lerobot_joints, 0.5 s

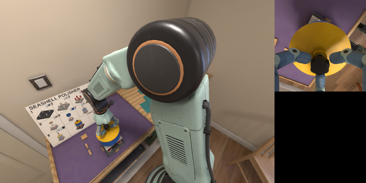R joints -11 9 120 -1 47 -169, 382 77 1046, -1 1 -100, -100 -1 1, 36, tips 0 -26 133, 22 13 133, -22 13 133. Torso joints 308. Base. Camera 34 154 1571, 58 -50 -64, -65 -76 0
{"j1.pos": -11.2, "j2.pos": 9.0, "j3.pos": 119.6, "j4.pos": -0.8, "j5.pos": 46.6, "j6.pos": -169.0, "grip.pos": 25, "thumb_x.pos": 0.0, "thumb_y.pos": -25.9, "thumb_z.pos": 132.9, "index_x.pos": 22.4, "index_y.pos": 13.0, "index_z.pos": 132.8, "middle_x.pos": -22.3, "middle_y.pos": 13.0, "middle_z.pos": 133.0, "t1.pos": 307.6, "forward.pos": 0.0, "left.pos": 0.0, "turn_left.pos": 0.0}

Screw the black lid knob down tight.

{"j1.pos": -11.2, "j2.pos": 9.0, "j3.pos": 119.6, "j4.pos": -0.8, "j5.pos": 46.5, "j6.pos": -167.8, "grip.pos": 18, "thumb_x.pos": 0.0, "thumb_y.pos": -20.0, "thumb_z.pos": 132.9, "index_x.pos": 17.3, "index_y.pos": 10.0, "index_z.pos": 132.8, "middle_x.pos": -17.3, "middle_y.pos": 10.0, "middle_z.pos": 133.0, "t1.pos": 307.6, "forward.pos": 0.0, "left.pos": -0.1, "turn_left.pos": 0.0}
